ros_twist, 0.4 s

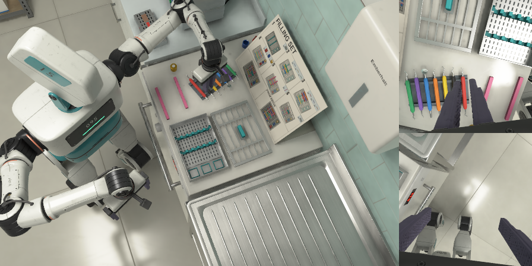R 431 -92 235, 0 0 -100, 0 -100 0, 128. L 303 427 152, 0 0 -100, -7 -100 0, 16. Base. Camera 746 -164 1576, -22 28 -93, 73 68 3

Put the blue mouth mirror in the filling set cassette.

right_twist: {linear: {x: 0.000, y: 0.000, z: 0.000}, angular: {x: 0.00, y: 0.00, z: 0.00}}
right_gripper: {position: 0.128}
left_twist: {linear: {x: -0.016, y: 0.036, z: -0.022}, angular: {x: 0.00, y: 0.00, z: -0.02}}
left_gripper: {position: 0.016}
cmd_vel: {linear: {x: 0.000, y: 0.000}, angular: {z: 0.000}}
